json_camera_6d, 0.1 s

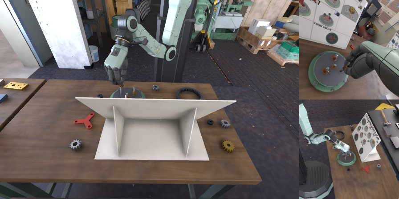R -144 -91 695, -3 74 67, -46 59 -66, 5, tips 19 42 148, 31 66 150, 8 66 150, -14 52 68. Base. Camera 511, 4 -74 -68
{"arm": {"position": [-0.144, -0.091, 0.695], "rotation": [0.886, 0.332, -0.325, -0.463, 0.588, -0.663], "gripper": 0.005, "thumb": [0.019, 0.042, 0.148], "index": [0.031, 0.066, 0.150], "middle": [0.008, 0.066, 0.150], "ring": [-0.014, 0.052, 0.068]}, "base": [0.000, 0.000, 0.000]}

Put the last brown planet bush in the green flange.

{"arm": {"position": [-0.147, -0.091, 0.696], "rotation": [0.884, 0.338, -0.322, -0.466, 0.586, -0.663], "gripper": 0.000, "thumb": [0.019, 0.053, 0.145], "index": [0.030, 0.060, 0.147], "middle": [0.007, 0.061, 0.147], "ring": [-0.014, 0.052, 0.068]}, "base": [0.000, 0.000, 0.000]}
